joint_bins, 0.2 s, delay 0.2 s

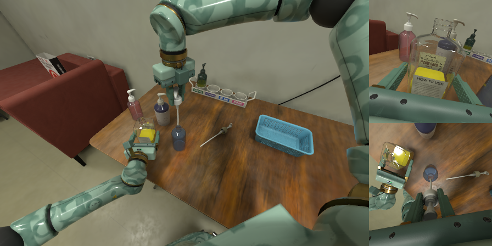R joints 131 25 -118 94 -89 92 -167, 509 -124 280, -2 0 -100, 30 -95 -1, 29. L joints 52 24 -86 97 -26 -65 -66, 566 7 82, 93 -33 -13, -34 -94 -2, 92. Torso joints 273. Base. Head -20 48. Camera 167 -27 557, 63 -23 -74, -34 -94 0

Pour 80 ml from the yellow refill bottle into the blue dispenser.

128 128 128 128 128 128 128 54 128 128 128 128 128 128 128 213 128 128 128 128 128 128
